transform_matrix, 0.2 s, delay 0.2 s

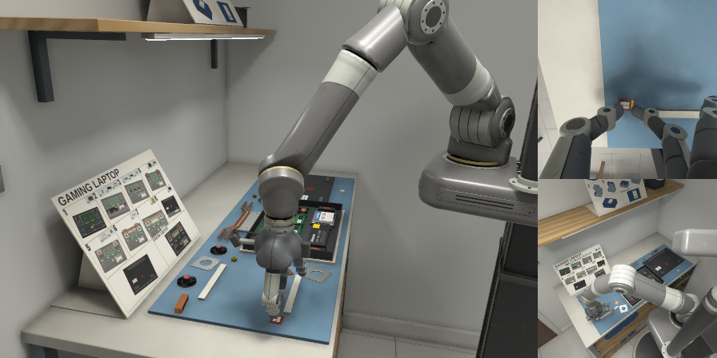R 381 447 48, 0 1 -100, 21 -98 -1, 11, tips 0 -18 176, 30 122 159, 0 16 178, -30 125 157. Base. Camera 40 1160 593, 43 -84 -32, -89 -46 2
matrix: 0.978 0.207 -0.002 0.381 0.207 -0.978 0.008 0.447 0.000 -0.008 -1.000 0.048; gripper: 0.011; thumb: 0.000 -0.018 0.176; index: 0.030 0.122 0.159; middle: 0.000 0.016 0.178; ring: -0.030 0.125 0.157
base: 0.000 0.000 0.000

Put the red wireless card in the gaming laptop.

matrix: 0.978 0.207 -0.002 0.380 0.207 -0.978 0.008 0.447 0.000 -0.008 -1.000 0.031; gripper: 0.012; thumb: 0.000 -0.019 0.176; index: 0.030 0.125 0.157; middle: 0.000 0.017 0.178; ring: -0.030 0.124 0.158
